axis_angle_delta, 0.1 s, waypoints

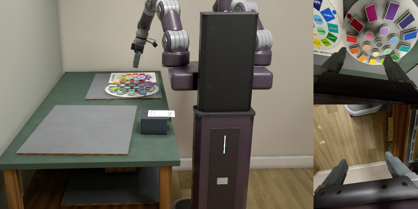R 412 -35 77, 0 0 -100, 0 100 0, 94. L 526 378 154, 1 23 -97, -100 0 -1, 94. Base. Camera -1643 347 637, 95 -4 -32, -4 -100 0

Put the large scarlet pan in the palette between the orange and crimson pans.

done
